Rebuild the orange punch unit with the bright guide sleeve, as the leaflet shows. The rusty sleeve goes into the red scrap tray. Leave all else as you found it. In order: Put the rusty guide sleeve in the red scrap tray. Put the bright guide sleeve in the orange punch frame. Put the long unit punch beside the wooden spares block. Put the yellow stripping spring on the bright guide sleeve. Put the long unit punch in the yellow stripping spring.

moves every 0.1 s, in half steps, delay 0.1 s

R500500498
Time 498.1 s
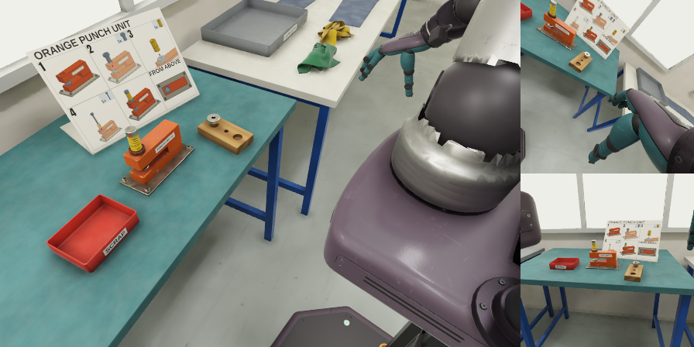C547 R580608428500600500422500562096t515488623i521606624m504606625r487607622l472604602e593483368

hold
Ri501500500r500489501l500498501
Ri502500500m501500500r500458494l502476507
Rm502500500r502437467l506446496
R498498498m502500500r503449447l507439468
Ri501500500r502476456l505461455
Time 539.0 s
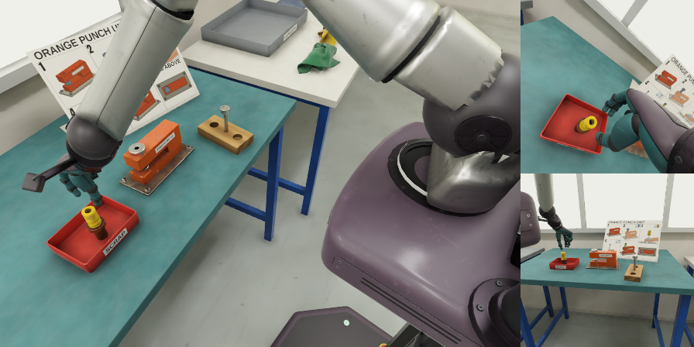C547 R414638360500600500418500558039t515519624i524574626m506574625r490541566l478539560e491516356

R498516496
hold
hold
R502500500
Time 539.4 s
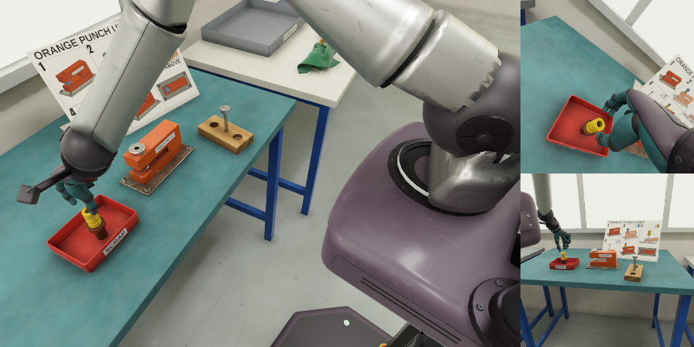C547 R413641359500600500418500558039t515519624i524574626m506574625r490541566l478539560e490518356

hold
hold
R504498500
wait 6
R504498502
hold
hold
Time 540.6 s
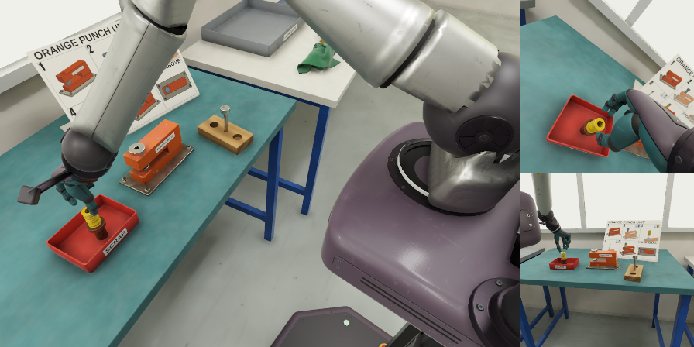C547 R413641359500600500418500558039t515519624i524574626m506574625r490541566l478539560e490518356

R506506501t500502500i499497499
R506516501t500507499i499495499m500497500r500500499l501500499
R506524501t500502500i500498500m500499500r500499500l501500500
R504528502t500506499i500497500m500497500r500500499l500500499
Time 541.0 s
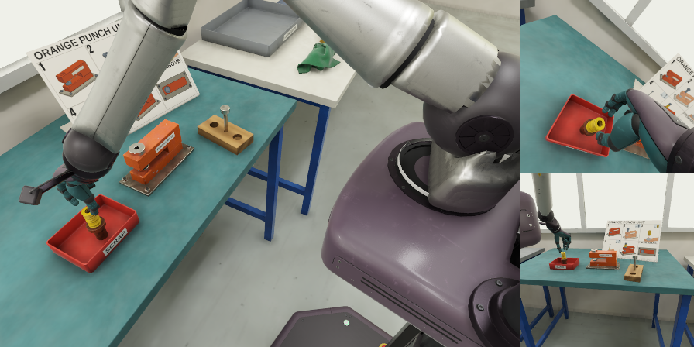C547 R413642360500600500418500558033t515523624i523571625m506572625r490540565l479539559e490520356

R506528501t500503500i500496500m500496500r500500501l500500501
R506524501i500495500
R506516501t500502500i500496500m500496500
R504508500t500502500i500496500m500496500
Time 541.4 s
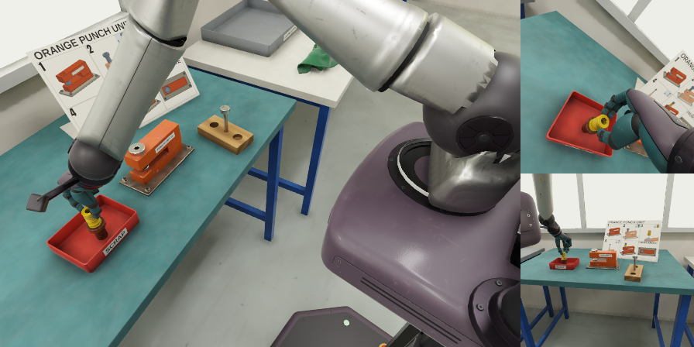C547 R413647360500600500418500558026t515526624i524567625m506568625r490540566l479539560e488523357

Ri500501500m500496500
Rt500498500i500501500m500496500
Rm500496500
Rm500496500
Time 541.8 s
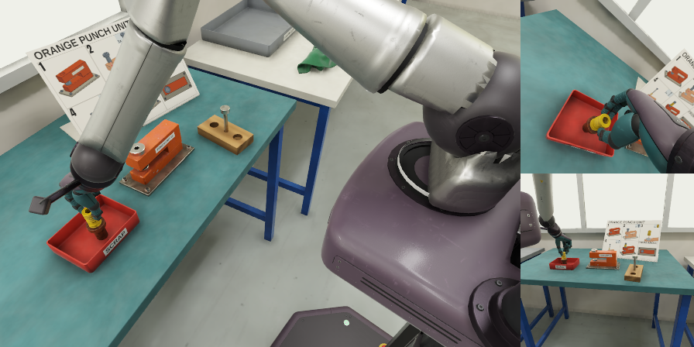C547 R414647360500600500418500558024t515526624i524567625m506563625r490540566l479539560e488523357

Rm500495500
Rm500495500
Ri500499500m500500499
Rt500505500i500497500m500499499r500500499l500500499
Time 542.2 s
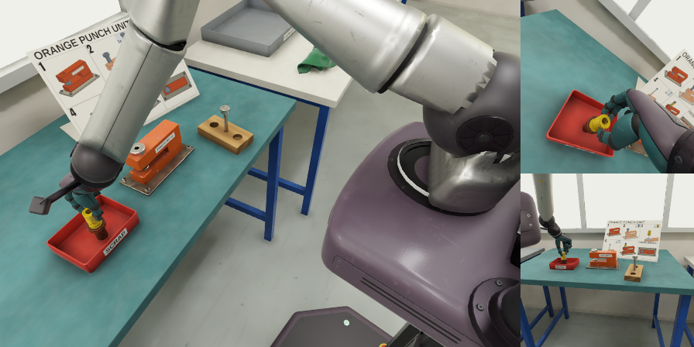C547 R414647360500600500418500558023t515525624i524567625m506559625r490540566l479539560e488523357

Rt500506499i500497499r500500497l501500497
Rt500506499i500497499m500498499
Rt500506499i499497499m500496499r500500497
Rt500507499i499496500r500500497l501500497
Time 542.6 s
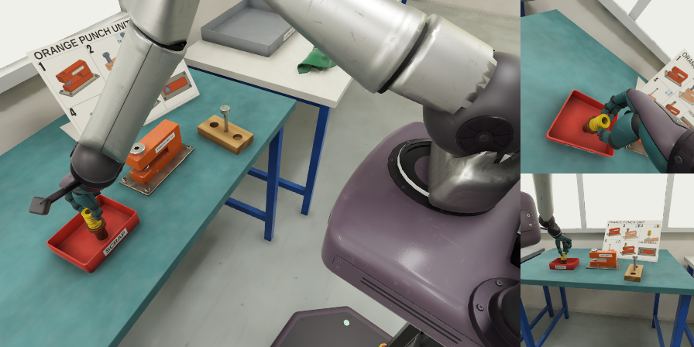C547 R414648360500600500418500558020t515527624i524565625m506559625r490540563l479539557e488523357

Rt501508498i499495499m500495498
Rt501509498r500500497
Rt501510498i500494498m499495498r500500497l500500498
Rl500500498
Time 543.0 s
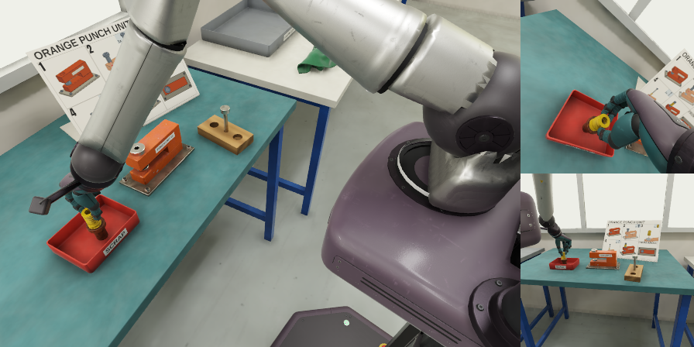C547 R414648360500600500418500558018t515528624i524564625m506558624r490540560l479539554e488523357

Ri499495499r500501497l500501498
hold
R504494500
R504476502t500509498r500501499l500501499
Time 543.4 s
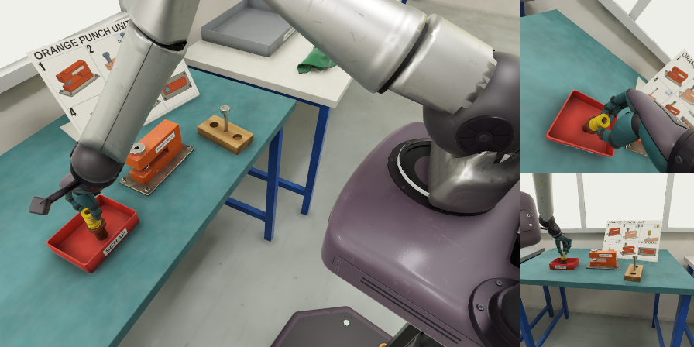C547 R414647360500600500418500558018t516528624i524565625m506557624r490541557l479540552e488523357

R505454507
R511428529500498500500
R522412557500496500500r499501499l500501499
R532420592500492500500t500511497i499493498
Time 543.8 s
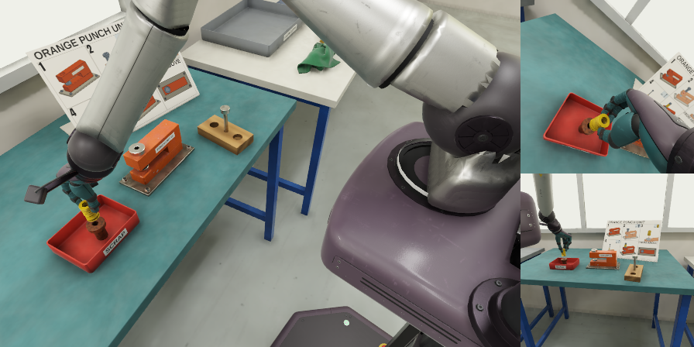C547 R415638363500600500418500557018t515528624i524565625m506557624r490542557l478541551e492516358

R541438617500490500500t500512497m500495498r499501499
R548456634500488500500t500513496i499492498
R549464640500488500500e555478564
R551468640500488500500r500501500e555486566
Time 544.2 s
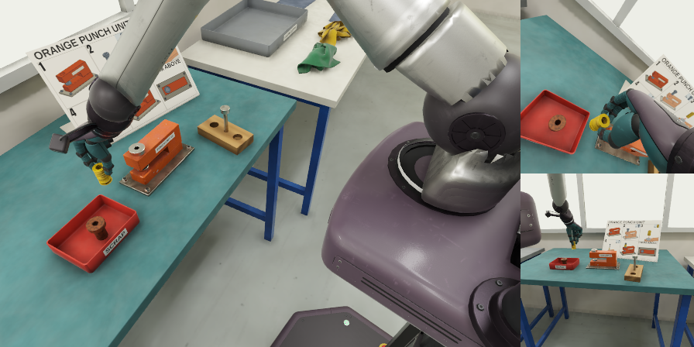C547 R421630383500600500415500552017t515529624i524565626m506557624r490542556l478542551e501509367

R547472638500488500500
R543484621500490502500
R535498598500492502500
R525516563
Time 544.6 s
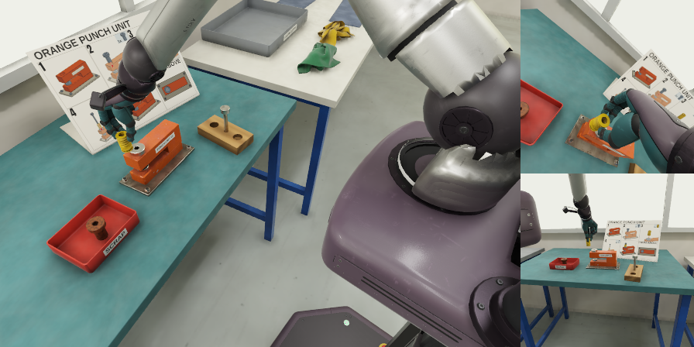C547 R427627403500600500412500547017t515529624i524565626m506557624r490543556l478542551e511509379

R512526534
R507524511
R502514502
R502506498
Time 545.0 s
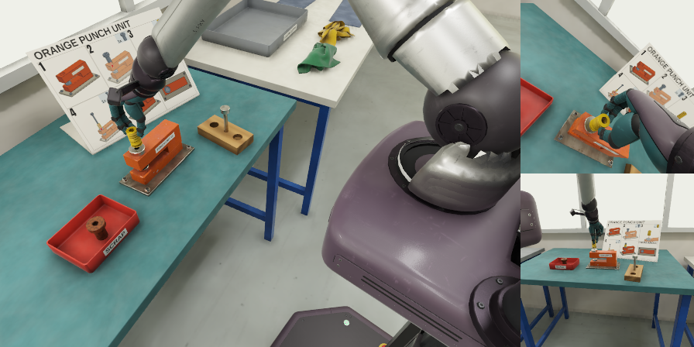C547 R429631408500600500411500546017t515529624i524565626m506557624r490543556l478542551e511513382

hold
hold
hold
hold
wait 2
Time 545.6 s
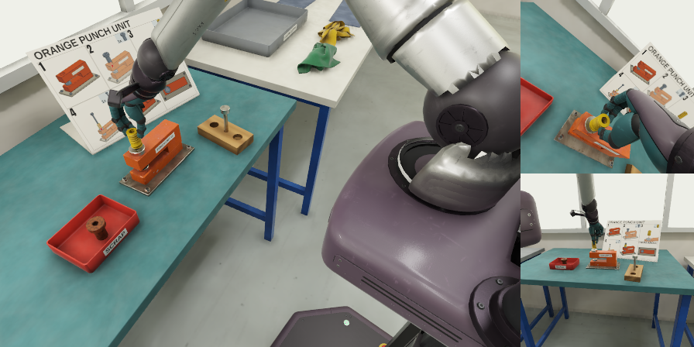C547 R429631408500600500411500546017t515529624i524565626m506557624r490543556l478542551e511513381

R504500498
hold
hold
hold
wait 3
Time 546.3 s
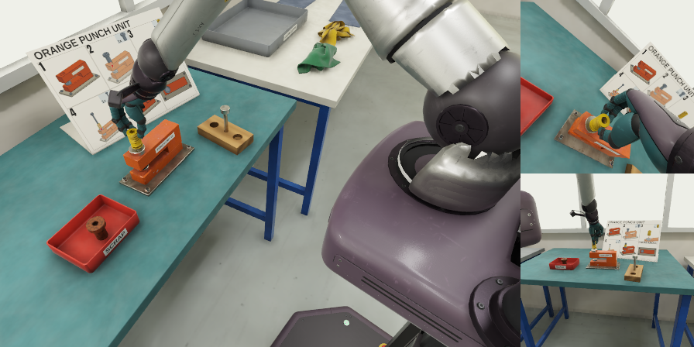C547 R429631408500600500411500546017t515529624i524565626m506557624r490543556l478542551e510513381

R502500500498500504500
R500504500497500506500
R500508500497500506500e496510502
R502510498e499514508
R504508498e505512513
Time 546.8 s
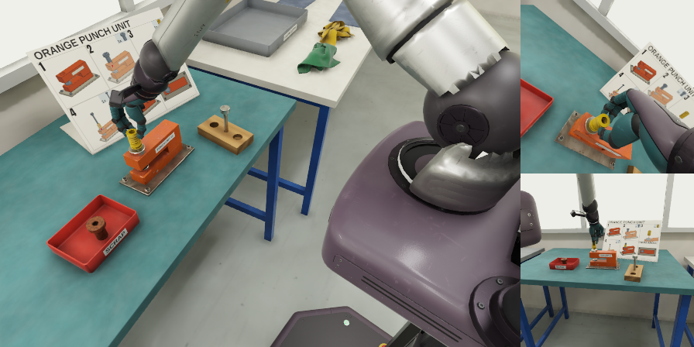C547 R428632408498600499411499546017t515529624i524565626m506557624r490543556l478542551e510514381

Re501508506
hold
hold
hold
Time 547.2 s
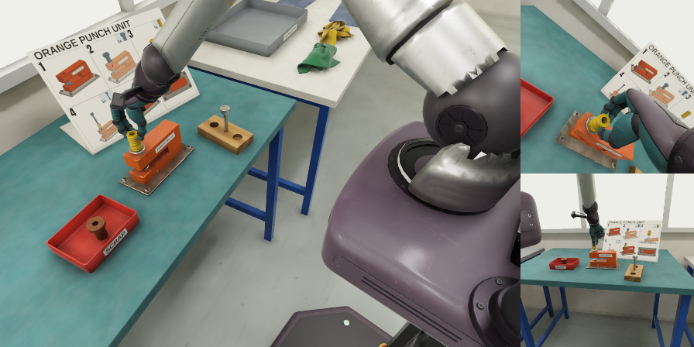C547 R428633408497600498411498546017t515529624i524565626m506557624r490543556l478542551e510514382

hold
R502498500500498500500t500506499i499496499m500497499e502504504
Rt500501500i500499500m500499500e505506509
Rt500498500i500502500m500502500
R504500498t500496500i500504500m500504500
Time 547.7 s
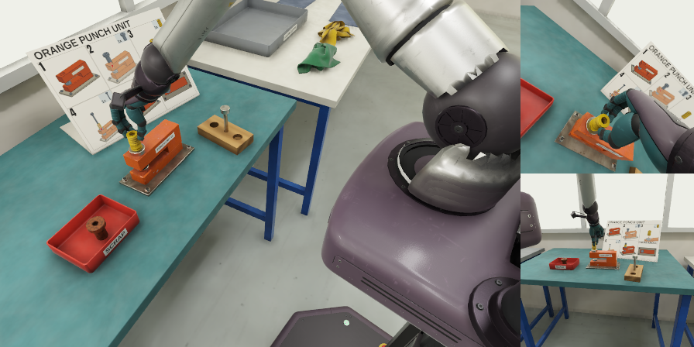C547 R428633408498600498411498545019t515527624i524565626m506558625r490543556l478542551e511515383

Rt500491500i500510500m500516500r500499502l500499501
Rt500491500i500508500m500515500r500500504l501497503
Rt500496500r500499505l501498505
Ri500501499r500499503
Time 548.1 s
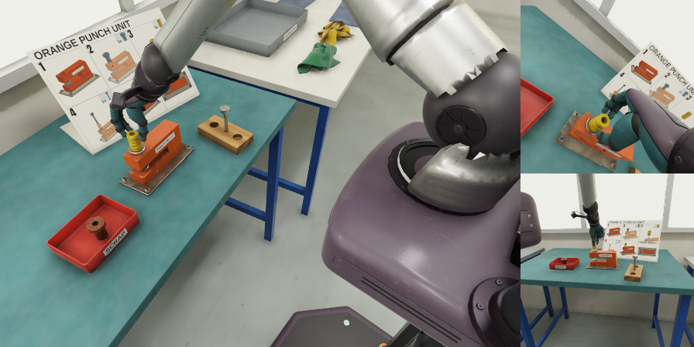C547 R428633408498600498411499545039t515519624i524574626m506572625r490543559l478540553e511515383

Rr500497504l500500502
Ri500499500m501500501r500498503l500500502
R504488498r500499503
R504472498r500500502
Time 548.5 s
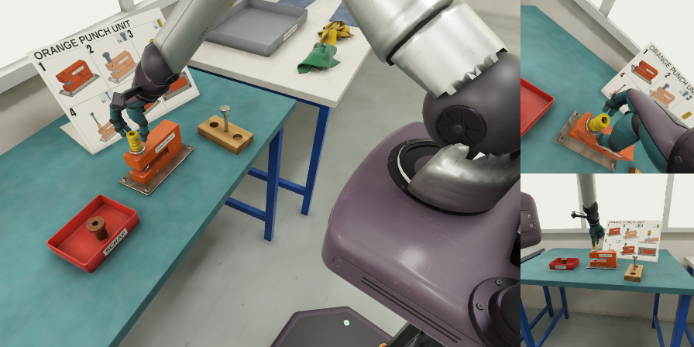C547 R428633408498600498411499545040t515520624i524574625m506574625r490540563l478539557e511515383

R508460503r500500502l501500502
R515458508
R536468524e546484525
R560480543l500500501e551486530
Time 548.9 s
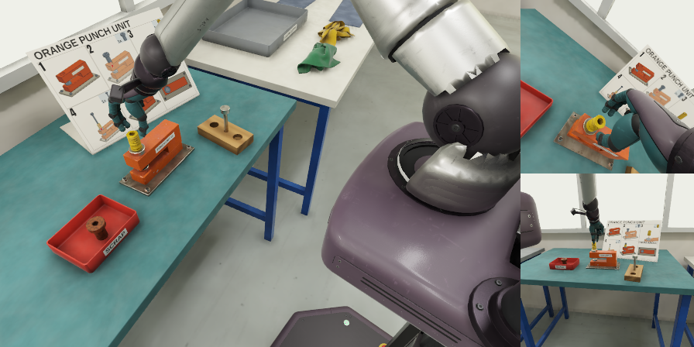C547 R429628409497600499411498545039t515520624i524573625m507574626r490540566l479539559e516512385

R584492564500504500500e557484530
R602502578500510498500e555484526
R611508585500512498500e555488526
R615512587500512498500e567498536
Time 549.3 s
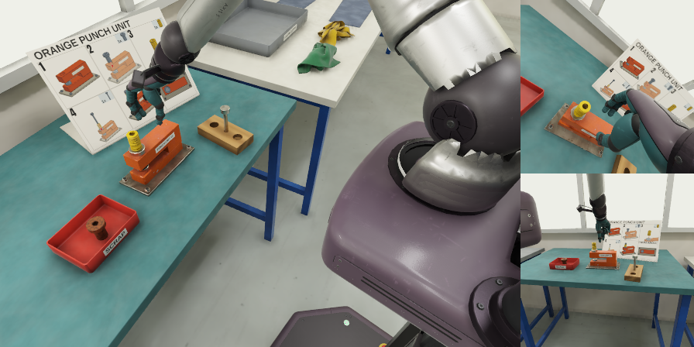C547 R442627419498600499412499548039t515520624i524573625m507574626r490540566l479539559e525509389

R617514587500512498500e591512552
R617514587502510498500e610526562
R617514587502510498500e624536564
R615514587502510498500e630542559
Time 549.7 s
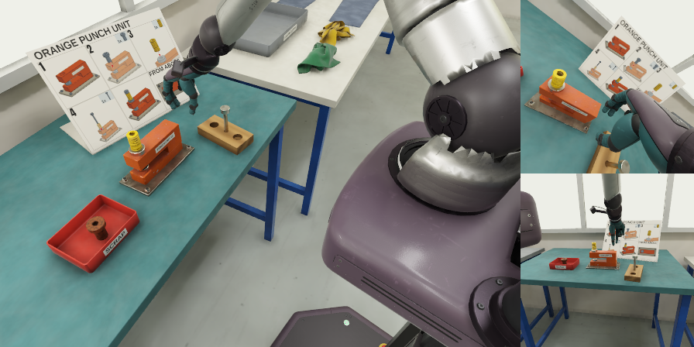C547 R460629434499600499415500553039t515520624i524573625m507574626r490540566l479539559e541511398

R608518580500510498500e621548550
R597522573500508498500e604550540
R572530554500506500500
R545536533
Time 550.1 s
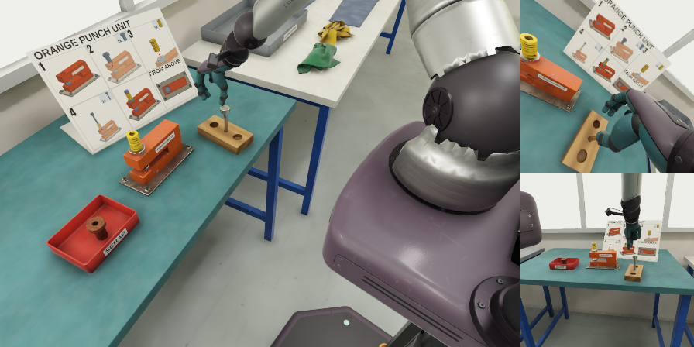C547 R477632447500600500418500557039t515520624i524573625m507574626r490540566l479539559e558518405

R521534512
R508522503
R502510498
hold
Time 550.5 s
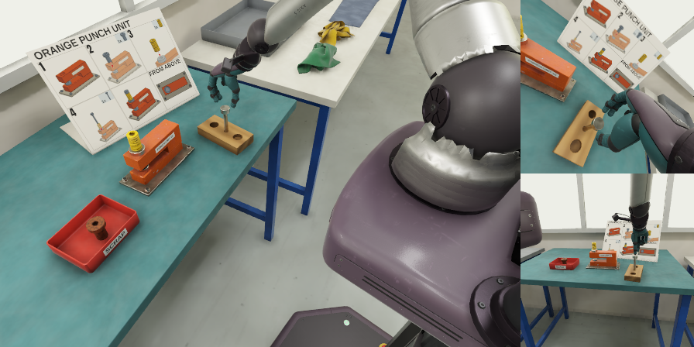C547 R481637450500600500419500558039t515520624i524573625m507574626r490540566l479539559e558521406

R500500498
hold
hold
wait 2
R498498496
